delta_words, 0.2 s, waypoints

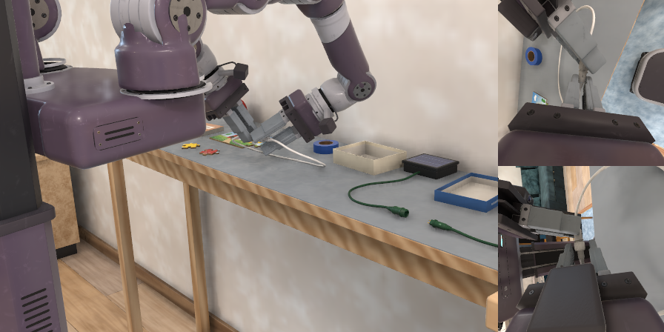R 8 339 1293, -86 51 1, 46 77 45, 32. L -19 328 1325, 51 85 11, -63 46 -62, 12. Base. Camera 413, -2 29 96, 100 6 0

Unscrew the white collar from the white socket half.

R left 2 up 1 near 1 tipnear 5 tipleft 6 L right 1 up 2 near 1 tipaway 2 tipright 2 close 12 B501499500
